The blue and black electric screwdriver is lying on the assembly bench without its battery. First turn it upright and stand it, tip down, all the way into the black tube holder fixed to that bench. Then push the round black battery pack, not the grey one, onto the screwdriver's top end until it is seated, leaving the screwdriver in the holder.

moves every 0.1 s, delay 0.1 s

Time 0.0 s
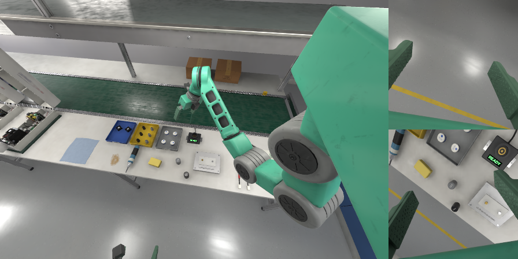C555 R485640371466594504575524562104e552618295 L452662231493592540600506503104e541621168

hold
B502500504
B507499515
B514499530
B521498545
B526498557
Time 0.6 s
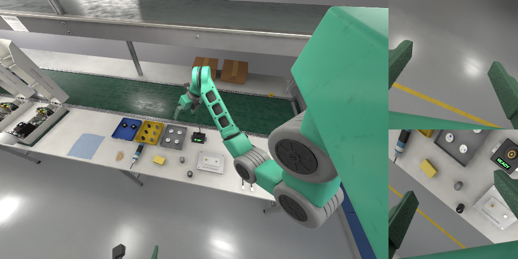C555 R485640371466594504575524562104e554618295 L452662231493592540600506503104e541621168

B531498567
B533499572
B535499576
B535499576
B533498572
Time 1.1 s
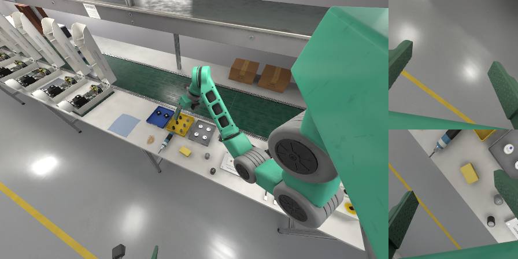C555 R485640371466594504575524562104e556618294 L452662231493592540600506503104e542621168

B530498566
B525498555
B519499541
B513499528
B506500513
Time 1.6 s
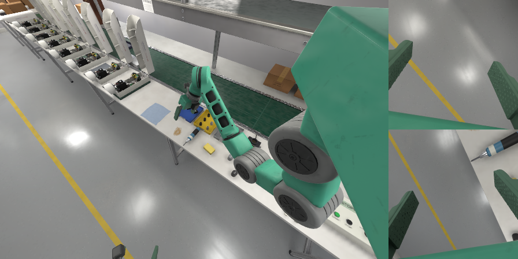C555 R485640371466594504575524562104e554618295 L452662231493592540600506503104e542621168

hold
hold
hold
hold
hold
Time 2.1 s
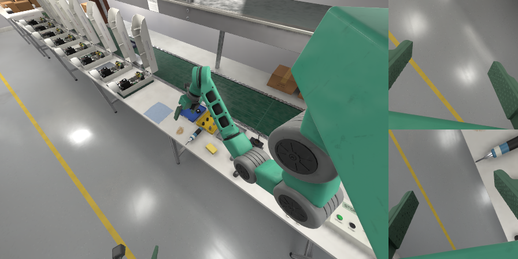C555 R485640371466594504575524562104e552618295 L452662231493592540600506503104e541621168

hold
R500501500 L500501500
R500505500e500505500 L500505500e500505500
R500512500e500512500 L500512500e500512500
R500519500e500519500 L500519500e500519500
R500524500e500523500 L500524500e500522500
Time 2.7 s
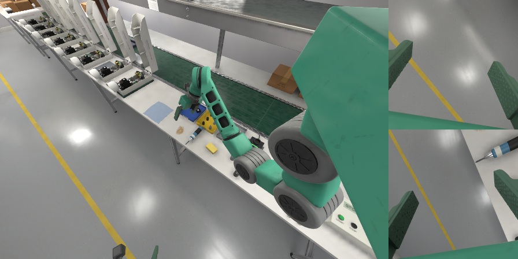C555 R485640371466594504575524562104e552617295 L452662231493592539600506503104e541620168

R500528500e501525499 L500528500e501524500
R500528500e501525499 L500528500e501525500
R500526500e500524499 L500525500e500525500
R500525500e500525500 L500524500e500525500
R500524500e500525500 L500524500e500524500
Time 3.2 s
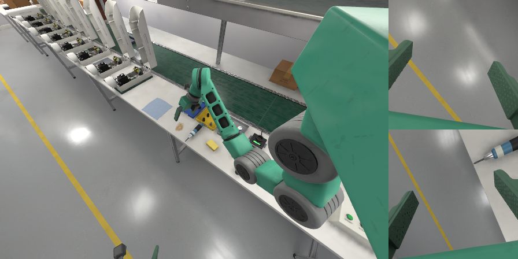C555 R485641371466594504574524562104e552617294 L452664231493592539600506502104e541620168

R500524500e500524500 L500524500e500524500
R500523500e500523500 L500523500e500524500
R500523500e500523500 L500522500e500524500
R500523500e500524500 L500524500e500524500
R500523500e500524500 L500523500e500523500
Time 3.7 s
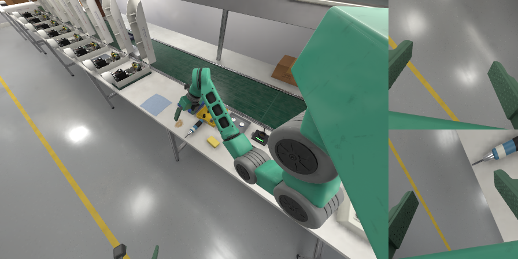C555 R485641371466594504575524562104e552617294 L452663231493592540600506503104e542620168

R500523500e500524500 L500524500e500523500
R500524500e500524500 L500523500e500523500
R500523500e500523500 L500523500e500523500
R500518500e499521501 L500518500e499522500
R500512500e499516501 L500512500e499518500
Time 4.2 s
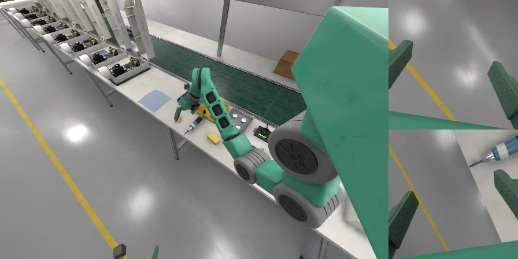C555 R485641371466594504575524562104e552618295 L452663231493592539600506503104e542620168

hold
hold
hold
hold
hold
R500501501500501500460
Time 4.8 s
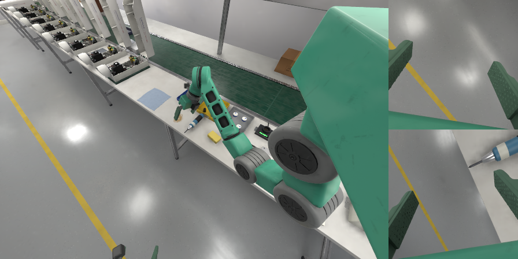C555 R485640371466594504575524562104e552618295 L452662231493592540600506503104e541622168

R503503504499504499460
R506505508499507498460
R509509512498512496500
R511511516497516495460
R512513518496518495467
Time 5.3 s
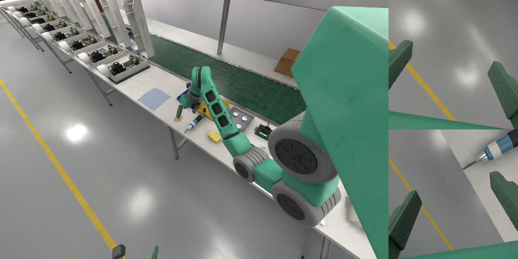C555 R487642375470595506582522552089e552618296 L452662231493592540600506503104e541622168

R512512519497518495500
R513513518496518495500
R513514517496519495500
R513513517495518496500
R512513517495518496500
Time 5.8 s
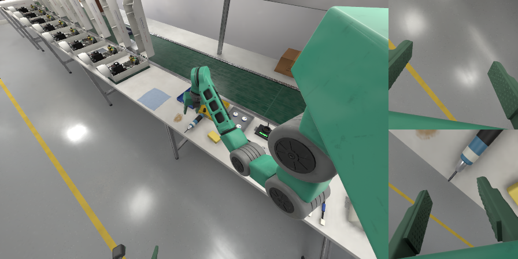C555 R493649384480598507596518522060e549618301 L452662231493592540600506503104e541622168

R513513518494518497500
R513513517494518497500
R513513517493517497500
R512513517492517497500
R511513517491517498500
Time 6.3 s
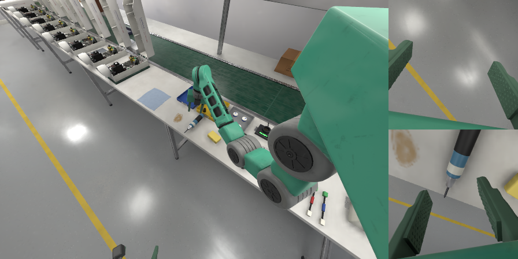C555 R500655392487599500599513491060e547618308 L452662231493592540600506503104e541622168

R512513517490516499500
R512513515489515500500
R512513515488515501500
R510512515487514502500
R509512516486513503500
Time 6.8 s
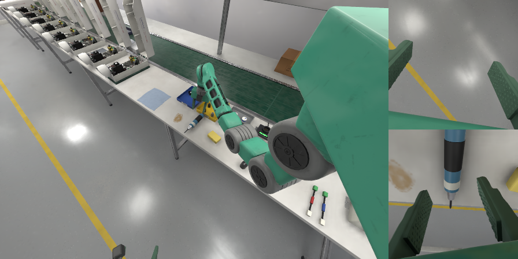C555 R505662400486598485593507463060e545615320 L452662231493592540600506503104e541622168

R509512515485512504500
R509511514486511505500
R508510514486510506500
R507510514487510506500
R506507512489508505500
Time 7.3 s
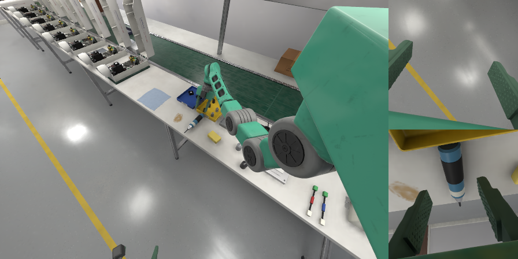C555 R509667407474590464583502445060e546608336 L452662231493592540600506503104e541622168

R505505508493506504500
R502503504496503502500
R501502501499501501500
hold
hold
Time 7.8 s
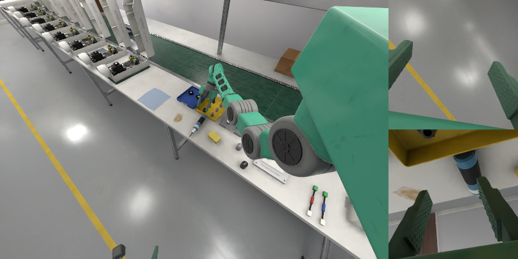C555 R511669410468585458579500439060e548604345 L452662231493592540600506503104e541622168

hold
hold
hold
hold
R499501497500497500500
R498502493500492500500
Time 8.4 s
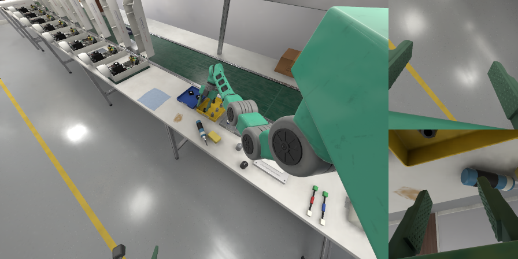C555 R511669410468585458579500439060e548604344 L452662231493592540600506503104e541622168

R497503489500487500500
R497503487500484500500
R497503486500482500500
R497504484500481500500
R497504484500480500500
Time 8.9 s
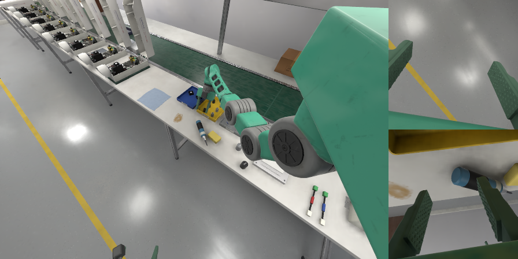C555 R510671405477585452590500457060e545602344 L452662231493592539600506503104e541622168

R497504484499480500500
R497503486500480500500
R497503486500481500500e490498496
R497504485500481499500e490500494
R497505485500481499500e490501493 L500500500e500499500
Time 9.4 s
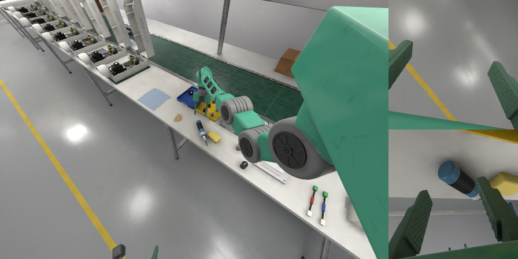C555 R508672398494585447599501489060e540599343 L452662231493592540600506503104e541622168

R497505485500480500500e490501492 Le500500500
R498507485500481500500
R499512483499484500500
R501517482500488500500
R503521481500493500500
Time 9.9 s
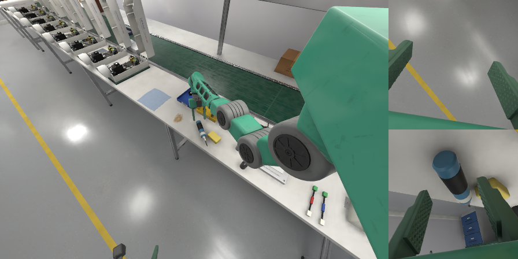C555 R507676390511585448598500521060e536601338 L452663231493592539600506503104e541622168

R504522483
R504522485
R503519488
R502512492
hold
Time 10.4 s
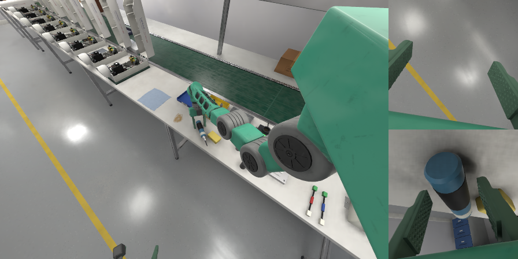C555 R509687382514585449596500527060e537608331 L452663231493592539600506503104e541622168

hold
hold
hold
R500500500500500500460
R500500500500500500460
R500500500500500500460
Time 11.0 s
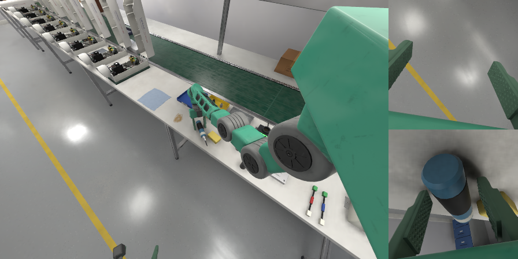C555 R509688381514585449596500527060e538609331 L452663231493592540600506503104e541622168

hold
hold
R500500500500500500460
R500500500500500500460
R500500500500500500465
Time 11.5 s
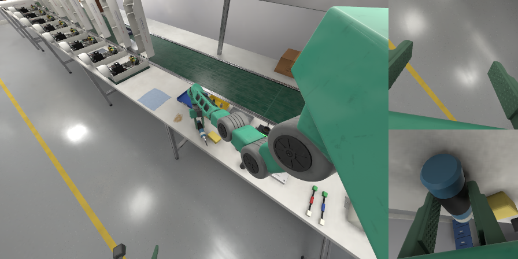C555 R509688381514585449596500527035e538609331 L452663231493592540600506503104e541622168

hold
hold
R500498500
R502487502501501500500
R504473504504501501500
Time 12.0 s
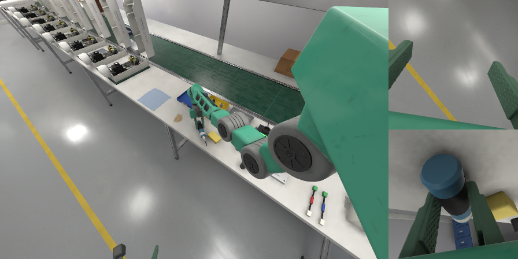C555 R509688381514585449596500527034e538609330 L452663231493592539600506503104e541622168

R510462510508503502500
R515460513512505503500
R520464516515506503500
R522469518517507503500
R523475518517507502500
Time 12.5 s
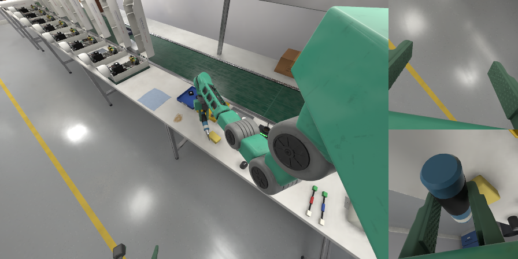C555 R516671387507594466598500520034e544607321 L452663231493592539600506503104e541622168

R524476519518507502500
R524477520518507502500
R524477520519507502500
R524476520519507501500
R525475519519507501500
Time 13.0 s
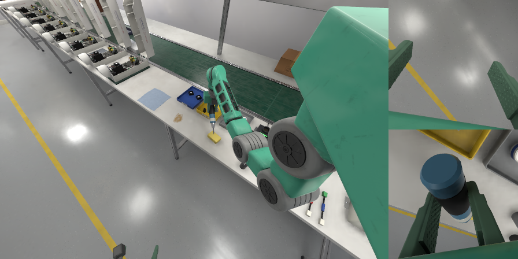C555 R527659397500600497600500508034e551613310 L452663231493592539600506503104e541622168

R525475519518507500500
R526476519518507500500
R526475520519507499500
R526474519519507499500
R525474518519507498500
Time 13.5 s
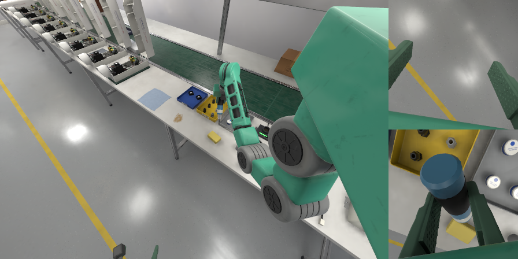C555 R540647406501596529600500496034e555618301 L452663231493592539600506503104e541622168

R527473519519507498500
R527474518519507498500
R528472519519507497500
R527472518519507496500
R527472518518507496500
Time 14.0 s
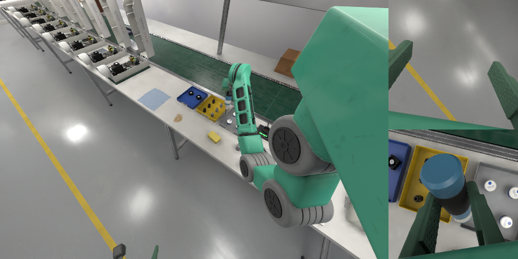C555 R553635415509582557599500484034e557621294 L452663231493592539600506503104e541622168

R527471517519507496500
R527472516518507495500
R525474514517506495500
R522477513514505496500
R516483509511504497500
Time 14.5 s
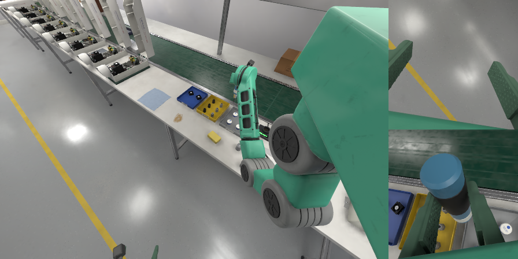C555 R566622423522560577596500472034e558624290 L452663231493592539600506503104e541622168

R510488506507503498500
hold
R501497501501501499500
hold
hold
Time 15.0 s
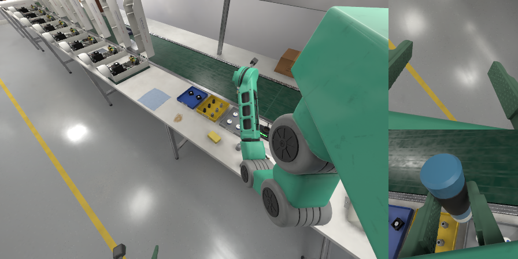C555 R569618425526553580595500469034e558625290 L452663231493592539600506503104e541622168

hold
B498502496
B492509487
B484519473
B476529458
B469538445
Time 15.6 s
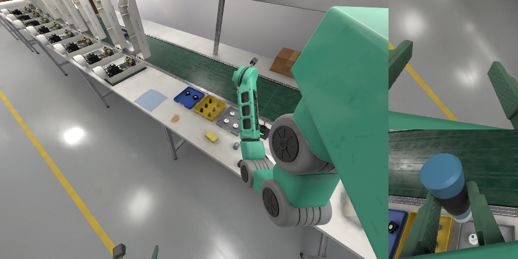C555 R569617426527553580595500469034e558626289 L452663232493592540600506503104e541622168

B464545435
B461549429
R501500499 B459552426
R500500499501500500500 B459552426
B461550428
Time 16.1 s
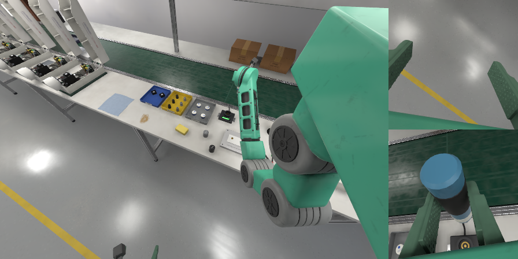C555 R570618426526553580595500469034e558625290 L452663231493592539600506503104e541622168

B464546433
B468540442
R499498501 B474531454
B482522468
B491511483
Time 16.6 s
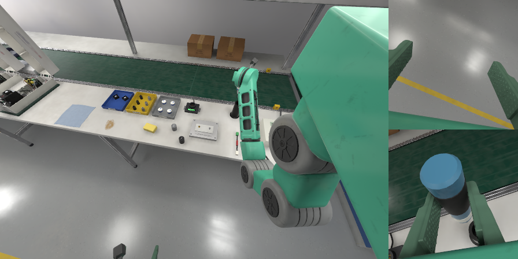C555 R570618425526553581595500469034e558625290 L452663231493592539600506503104e541622168

hold
hold
hold
hold
hold
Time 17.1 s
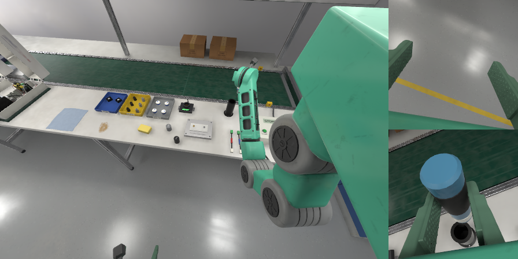C555 R569618426526553581595500469034e558626289 L452663231493592540600506503104e541622168

hold
R498500500
R490505497
R482512495
R482522495
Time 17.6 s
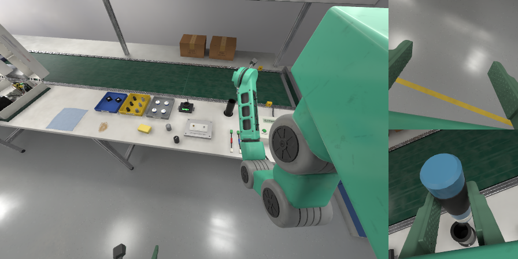C555 R568618425526553581595500469034e558626289 L452663231493592540600506503104e541622168

R488529497
R495531499
R498527500
R500517500
hold
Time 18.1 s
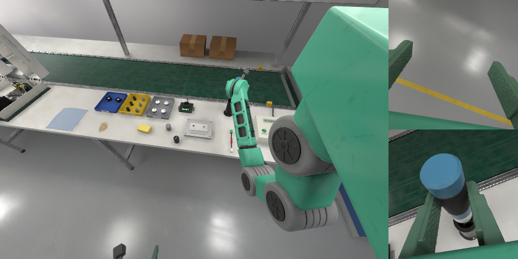C555 R563632424527553581595500469034e558628284 L452663231493592539600506503104e541622168

R500500500
hold
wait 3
R500498501
hold
hold
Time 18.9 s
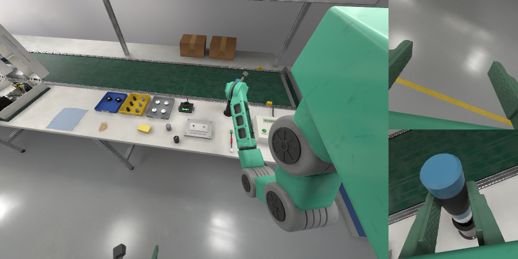C555 R563633424526553581595500469034e559628283 L452663231493592539600506503104e541622168

hold
R500504500501500499500
R500509501500500499500
R500512501498500500500
R501509503495500501500
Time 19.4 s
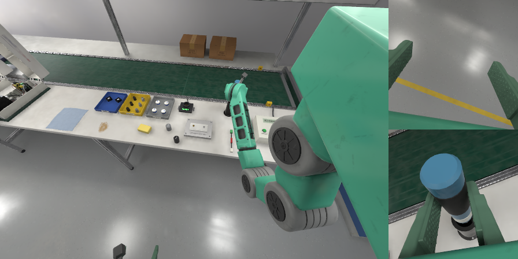C555 R563636424527553581595499469034e559629283 L452663231493592539600506503104e541622168

R501509504492500502500
R501509504491500503500
R501509502493500503500
R501507501
R500506501
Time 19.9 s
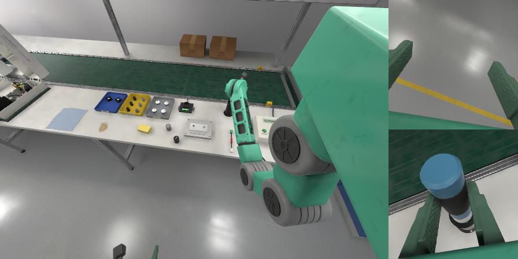C555 R563640425525563574595499469034e558628288 L452663231493592540600506503104e541622168

R500504501500500500500
R500503502
R501502503
R502503504
R501502503
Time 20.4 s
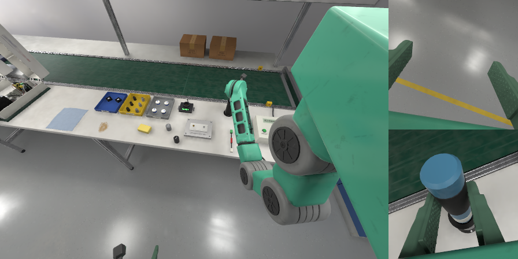C555 R564643426524564573595499469034e558628289 L452663231493592540600506503104e541622168

R501502501504500498500
R500503498508500497500
R499506495510500496500
R498507494509500497500
R498511495506500498500
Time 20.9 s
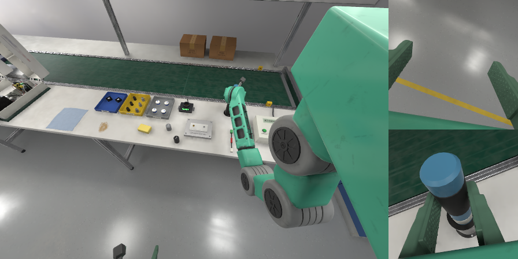C555 R563645425526556579595499469034e558629285 L452663231493592539600506503104e541622168

R499513496
R499515498501500499500
R500515499
R500512499
R500508499
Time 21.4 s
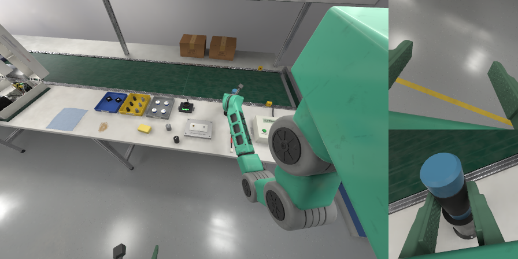C555 R563652424527552581595499469034e559631280 L452663231493592539600506503104e541622168

hold
hold
R500503499499500500526
hold
hold
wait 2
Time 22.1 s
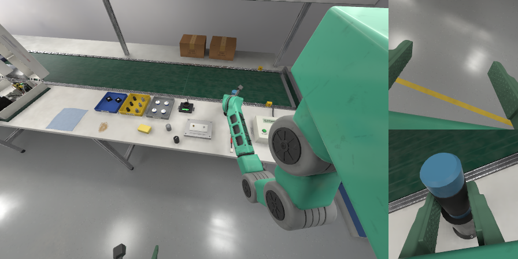C555 R563653424527552581595499469034e559631279 L452663231493592540600506503104e541622168

hold
R500499501
hold
hold
hold
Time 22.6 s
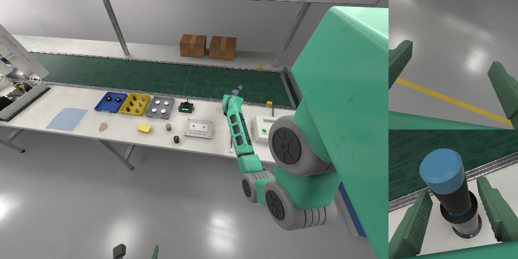C555 R563653424527552581595499469060e559631279 L452663231493592540600506503104e541622168

R496493490
R492486478
R487480467
R483482463499500500500
R473489463498499501500
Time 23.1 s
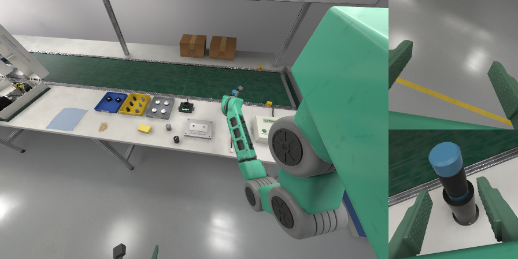C555 R560648415527552581595499469060e561630273 L452663231493592539600506503104e541622168

R464498464496498501500
R456508466494498502500
R453513469494497502500
R450516470494497502500
R450517470494497502500
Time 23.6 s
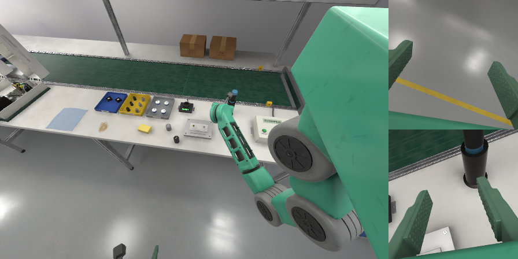C555 R541649398523559578596499472060e567627265 L452663231493592539600506503104e541622168

R451517471493497502500
R451517471493497502500
R450517470493497502500
R450517470493497502500
R450517470493497502500
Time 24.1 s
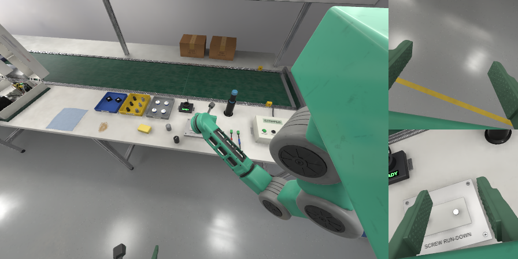C555 R517657383518567572597499477060e572627270 L452663231493592539600506503104e541622168

R450516470493497502500
R450516469493497502500
R451516470493497502500
R451516470493497502500
R450516470493497501500
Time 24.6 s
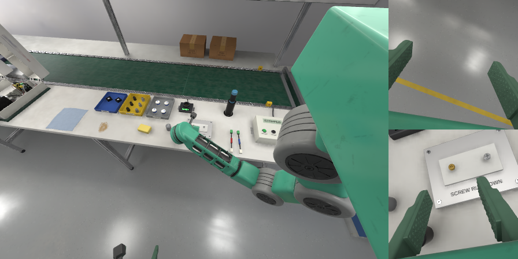C555 R493665368513575565598499482060e568629279 L452663231493592539600506503104e541622168

R451516470494497501500
R454515472494498501500
R463512477495498501500
R473508483496498501500
R485505490
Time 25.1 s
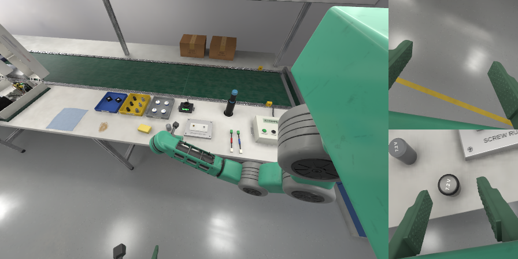C555 R472672354510581558599499485060e555630286 L452663231493592539600507503104e541622168

hold
R500501500499500501500
hold
hold
hold
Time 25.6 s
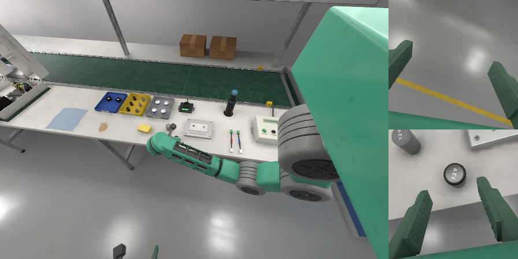C555 R469673353508582557599500486060e553630286 L452663231493592540600506503104e541622168

R501509506
R503519512
R505526517
R505526517
R504525517
R504522514
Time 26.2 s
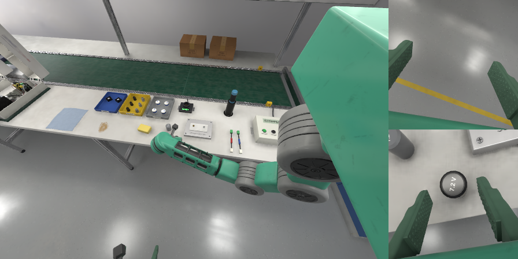C555 R471681358508582557599499486060e553631287 L452663231493592540600506503104e541622168

R502513509
hold
R500500500
hold
hold
hold
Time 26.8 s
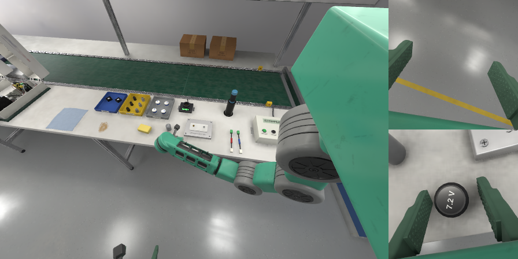C555 R472687362508582557599500486060e553632287 L452663231493592540600506503104e541622168

R500500500500500500460
R500500500500500500460
R500500500500500500460
hold
R500500500500500500460
R500500500500500500460
R500500500500500500464
